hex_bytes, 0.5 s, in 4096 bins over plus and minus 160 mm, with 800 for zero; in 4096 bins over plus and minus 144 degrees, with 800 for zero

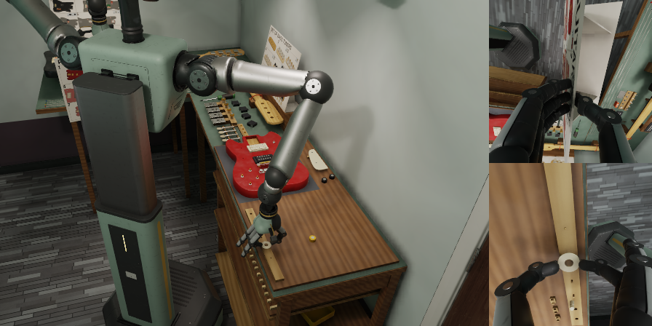R 97 1084 1018, 0 100 0, -97 -1 -26, 27, tips 0 -25 129, 23 85 142, 0 19 131, -23 91 138. L -599 721 1793, -3 100 7, -42 -8 91, 0, tips 0 9 144, 23 -6 146, 0 -6 146, -23 -6 146. Base. Camera 1122, 1 59 81, 100 -2 0

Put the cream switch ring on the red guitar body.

4B15E35738017FF6F8E778008008008007F48058008008008008008007FF802801800800800FFF800800800800800800800800800800800800800800800
